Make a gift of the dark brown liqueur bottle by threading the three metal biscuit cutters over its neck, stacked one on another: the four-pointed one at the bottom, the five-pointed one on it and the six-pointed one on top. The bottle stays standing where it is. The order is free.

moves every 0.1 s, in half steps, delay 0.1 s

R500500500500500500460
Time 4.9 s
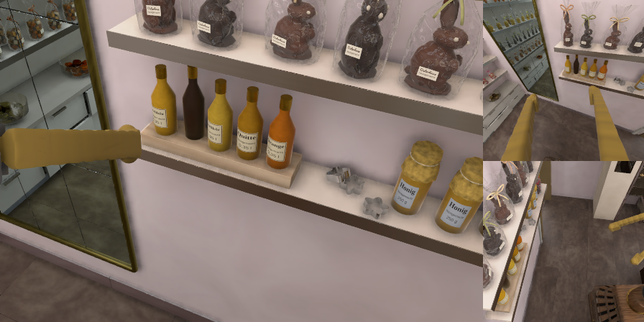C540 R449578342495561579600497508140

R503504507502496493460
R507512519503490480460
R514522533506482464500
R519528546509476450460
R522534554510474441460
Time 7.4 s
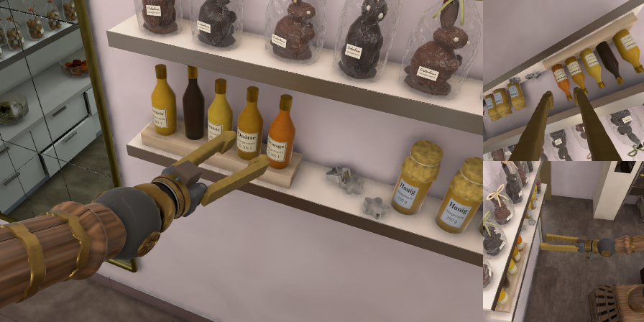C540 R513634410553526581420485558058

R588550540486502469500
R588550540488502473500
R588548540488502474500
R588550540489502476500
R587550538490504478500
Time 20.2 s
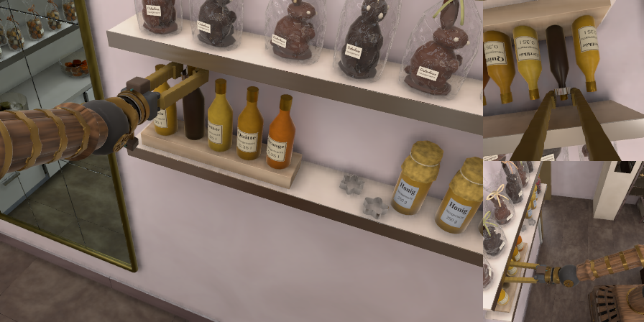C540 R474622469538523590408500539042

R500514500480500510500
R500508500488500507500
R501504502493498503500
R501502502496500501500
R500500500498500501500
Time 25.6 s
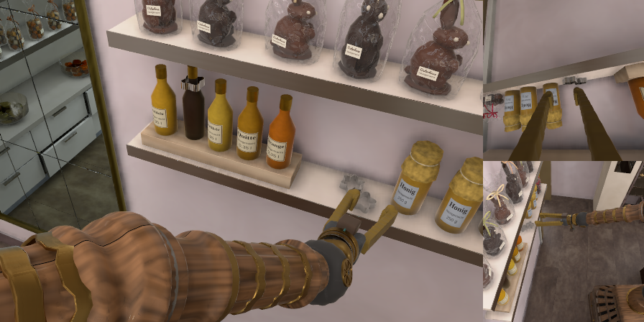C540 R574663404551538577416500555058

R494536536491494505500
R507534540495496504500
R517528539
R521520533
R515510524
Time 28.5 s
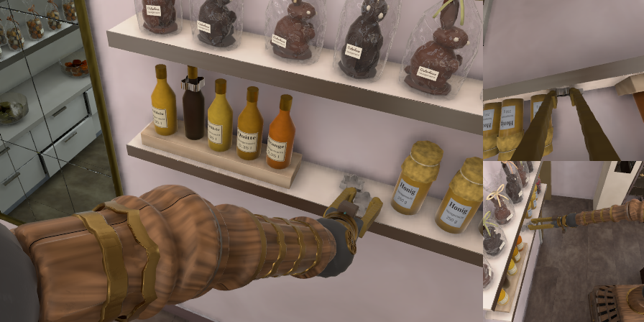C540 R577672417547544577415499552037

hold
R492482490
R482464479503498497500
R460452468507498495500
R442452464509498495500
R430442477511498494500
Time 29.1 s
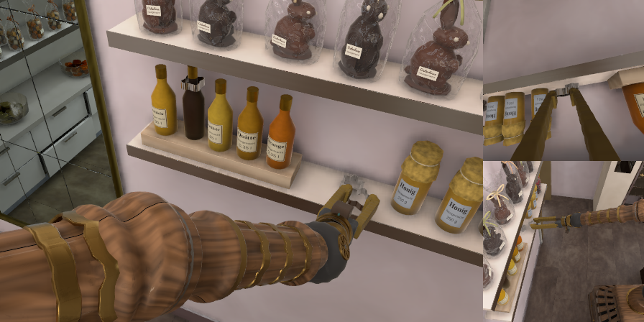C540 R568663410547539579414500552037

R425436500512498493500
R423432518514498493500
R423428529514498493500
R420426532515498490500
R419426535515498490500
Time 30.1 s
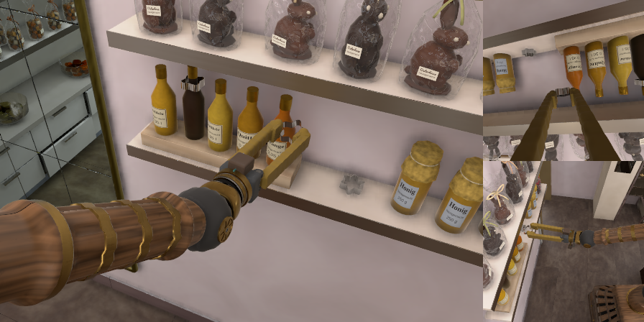C540 R525625424550510586414500551037

R406454539511496494500
R402462541507496495500
R400470542506494498500
R398480542504494499500
R399488544502494499500
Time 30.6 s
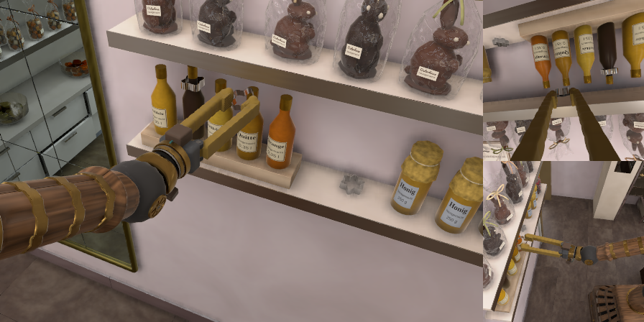C540 R495616436549503587413500549037

R399492544502492499500
R397494545
R402494547500494500500
R413494547500494500500
R434494542
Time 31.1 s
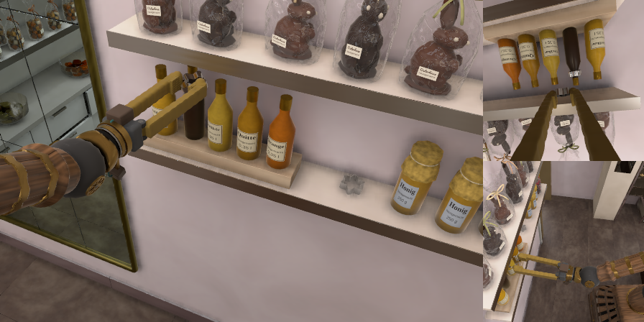C540 R469614448546503589411500546037

R459494533
R482498520
hold
hold
hold
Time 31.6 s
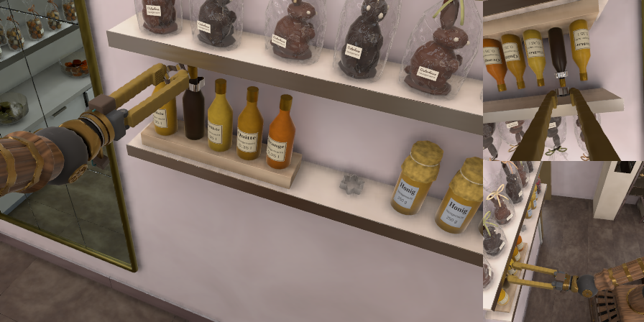C540 R465614451545503589411500545037

R508498516
R518496536
R525496548
R527498550
R526500548500500500500
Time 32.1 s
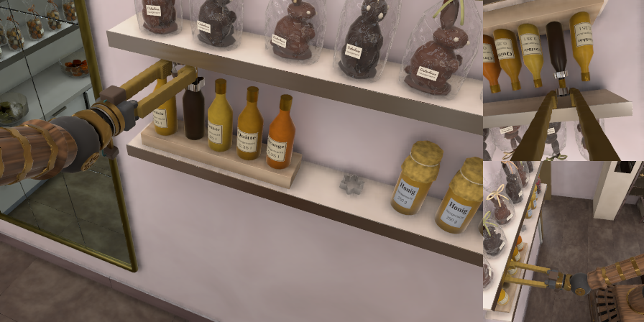C540 R470613461545503589411500545037

R521500539498500501500
R512508526491500504500
R505510509483500506500
R503516501478500508500
R500516500476500509500
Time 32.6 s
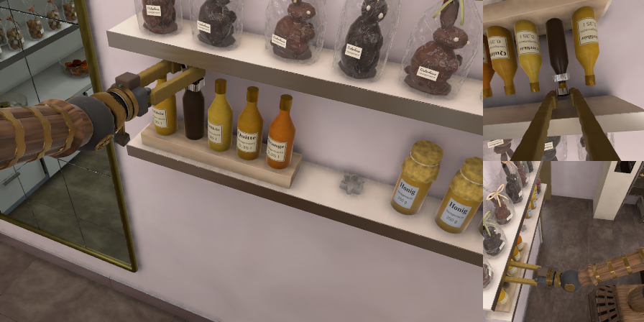C540 R473616467545515588411501545037

R500514500478500508500
R500508500480500510500
R501508502482500509500
R501508502483502506500
R501506502485502506500
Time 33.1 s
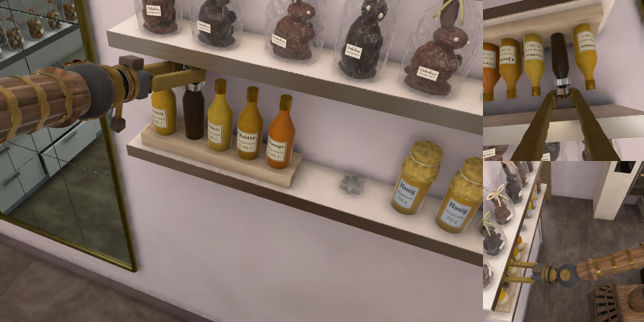C540 R473619467543535583411503545037

R502506499485500506500
R500506500485500506500
R498506501489500504500
R500504500491500504500
R500502500
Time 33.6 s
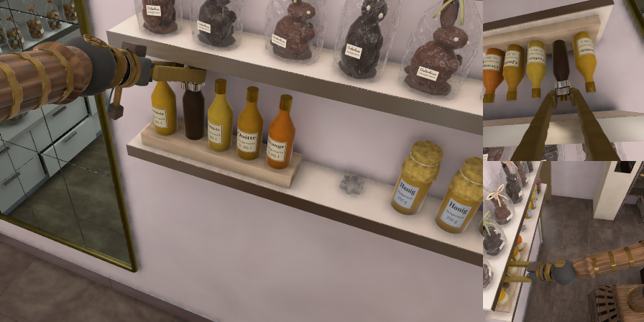C540 R473620468542545579411504545037

hold
hold
R500500500500500500515
hold
hold
hold
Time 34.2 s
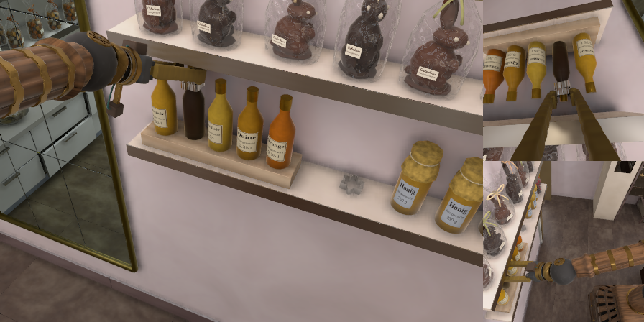C540 R473620468541546579411504545041

hold
hold
hold
hold
R490500480500500500514
R478500459
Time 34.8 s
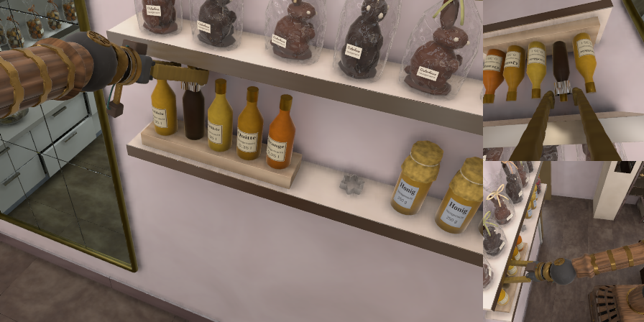C540 R472621466541546579411504545052

R466496438501500502500
R462500427501502504500
R473504427504504505500
R493510441
R526516456504502500500
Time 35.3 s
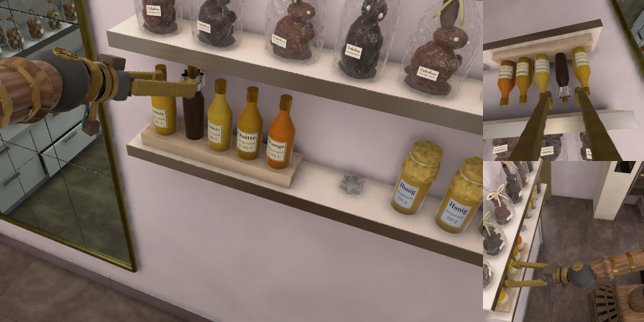C540 R466621450542545579411501546066

R555522464506502500500
R563526474506500498500
R561522479505500496500
R556522483505502496500
R552520485506502498500
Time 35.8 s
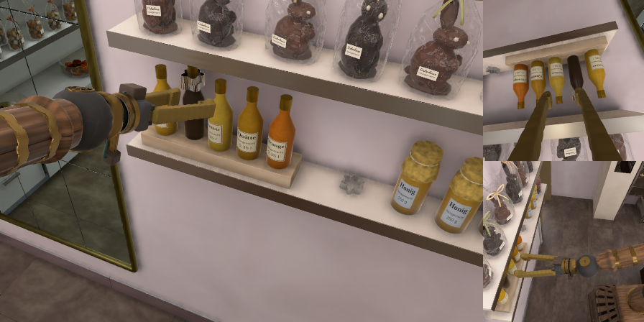C540 R481627441543539582411500546066

R550518486506502498500
R550516486505502496500
R550518486505502496500
R554520484505502496500
R556520483505500496500
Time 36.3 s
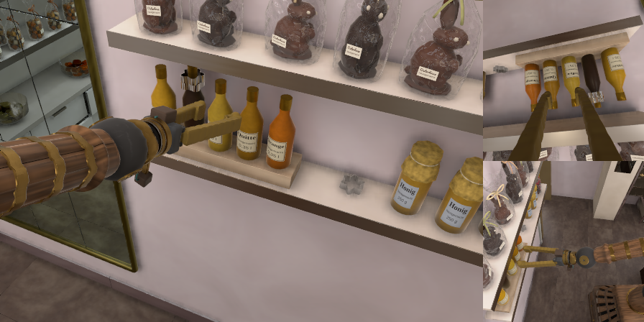C540 R494632438544534583412500547066

R559522482505500496500
R569524479506502498500
R578528475507502497500
R588532472507502495500
R594536471505502496500
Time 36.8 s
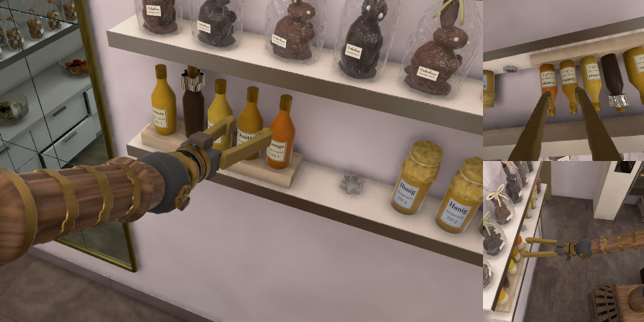C540 R515640431545528585412500547066

R598534470505502496500
R600536469505502496500
R601536468505502496500
R602536470
R600536469504504499500
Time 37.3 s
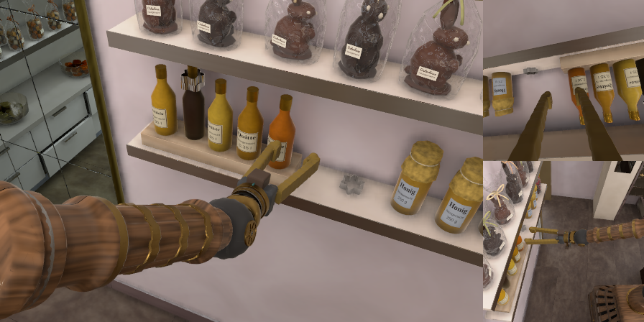C540 R540649424545524586411500546066

R598536470
R592534476503502497500
R580532485503502497500
R559530499
R538524516504502499500
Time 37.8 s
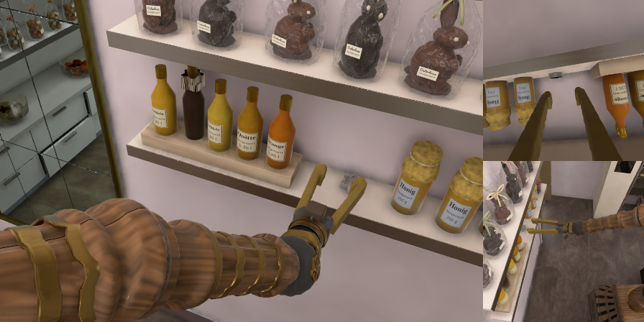C540 R564658418546521587412500547066

R519514516
R507504508
hold
hold
R504512509500502500500
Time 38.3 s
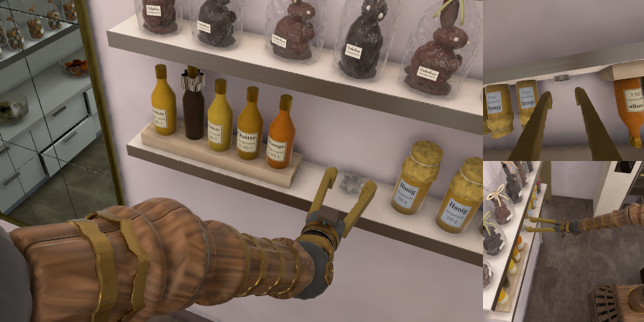C540 R568661421546519587412499547066

R509526518500504500500
R512538526
R516542530500504500500
R518534532
R516520530
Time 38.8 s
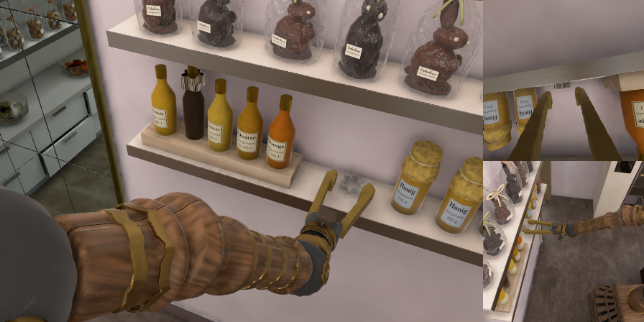C540 R571670427549519585413499550066

R514510527
R512506521
R506502511
hold
R500498500
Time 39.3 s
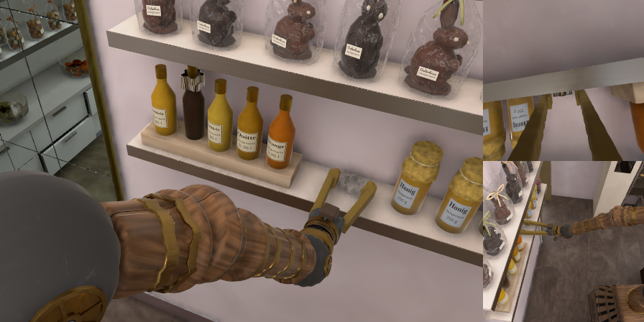C540 R574672433549519585413499550066

hold
R500500500500500500481
hold
hold
hold
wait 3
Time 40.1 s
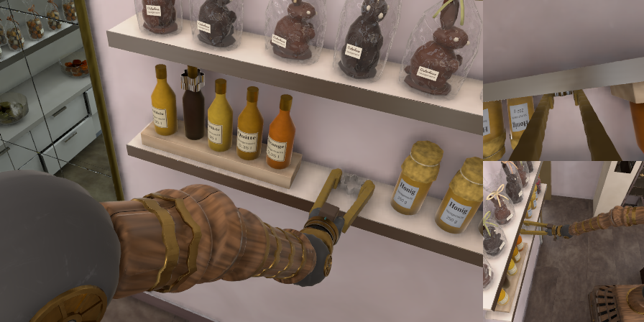C540 R574672433549519585413499550052

hold
hold
R500498500500500500494
hold
hold
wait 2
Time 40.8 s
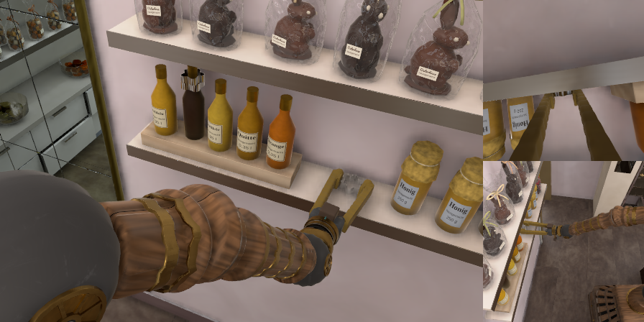C540 R574672433549519585413499550051

hold
hold
R493484488
R484470474
R466466455502498499500
R452468439505498496500
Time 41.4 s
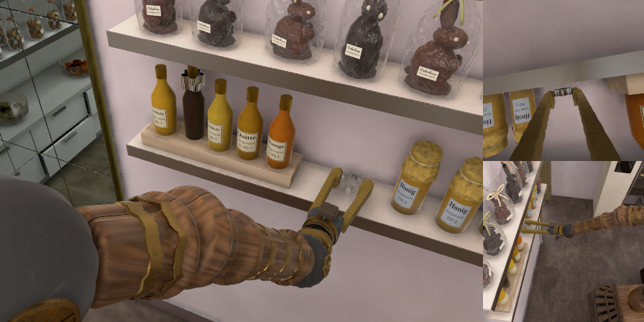C540 R570667427549518585413499550051

R439462435507498495500
R430454443509498496500
R424444469512498493500
R423434495514498493500
R424426514516498492500
